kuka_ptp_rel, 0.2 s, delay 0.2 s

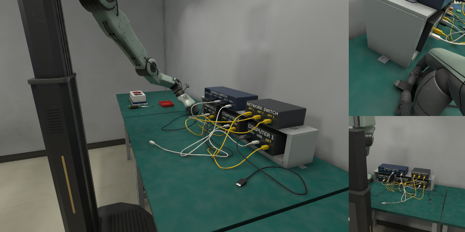R joints -44 39 34 -40 -82 139, 629 321 797, 33 9 -94, 19 -98 -3, 4, tips 24 40 128, 24 73 129, 8 52 78, -13 50 71. Torso joints 720. Base. Camera 97 -923 1211, 28 91 -30, 95 -30 -2

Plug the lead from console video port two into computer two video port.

PTP_REL {A1 -0.07, A2 -1.79, A3 5.05, A4 0.27, A5 -2.51, A6 -2.01}
GRIP(0.0)
SET_thumb({thumb_x -0.5, thumb_y -1.4, thumb_z 1.3})
SET_index({index_x 0.0, index_y 1.9, index_z 0.3})
SET_ring({ring_x 0.0, ring_y 0.9, ring_z -1.5})
